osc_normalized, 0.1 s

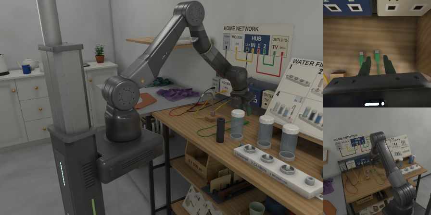R 678 -212 870, 36 -7 -93, -19 -98 0, 33. Base. Camera -503 -806 1344, 66 68 -33, 71 -71 -3

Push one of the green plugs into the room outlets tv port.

[0.002, 0.001, -0.054, 0.000, 0.000, 0.000, 0.40, 0.000, 0.000, 0.000]
